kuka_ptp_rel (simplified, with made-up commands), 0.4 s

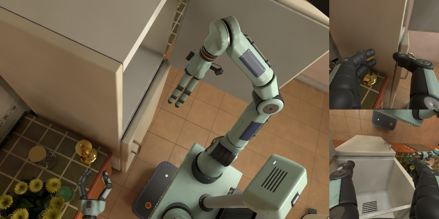R joints -87 0 -60 63 -69 147 -138, 399 -222 646, 14 24 -96, -19 96 22, 152, tips 0 -92 177, 15 90 178, -15 90 178. L joints -4 21 -42 131 51 99 -94, 509 206 282, 49 -86 -14, -86 -50 9, 45, tips 0 35 177, 15 -33 178, -15 -33 178. Torso joints 537. Camera 329 263 1471, 8 -39 -92, -83 -53 16

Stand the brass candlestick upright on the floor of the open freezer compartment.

R: PTP_REL {A1 -0.18, A2 -0.88, A3 0.24, A4 -1.02, A5 -1.14, A6 1.25, A7 -2.11}
L: PTP_REL {A1 9.58, A2 15.33, A3 9.41, A4 1.80, A5 13.20, A6 9.78, A7 -24.95}
L: GRIP(46.1)
